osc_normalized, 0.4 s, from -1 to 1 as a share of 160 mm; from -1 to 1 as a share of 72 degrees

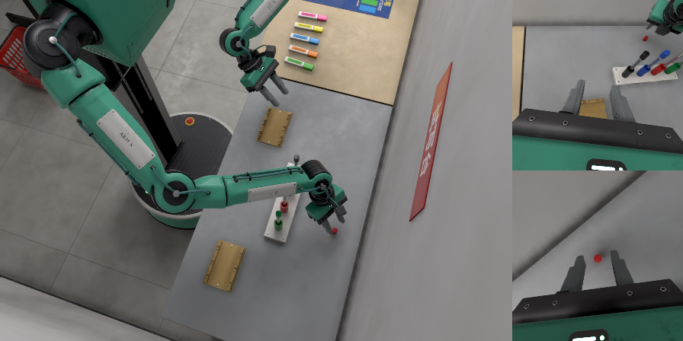R 771 -194 924, 46 -20 -86, -39 -92 1, 40. L 479 53 1075, 70 -10 -70, -14 -99 0, 40. Base. Camera 758 -579 2142, -21 34 -92, 90 43 -4

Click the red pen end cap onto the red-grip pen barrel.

[0.015, 0.003, -0.070, 0.000, 0.000, 0.000, 0.28, 0.000, 0.000, 0.000, 0.000, 0.000, 0.000, 0.28, 0.000, 0.000, 0.000]
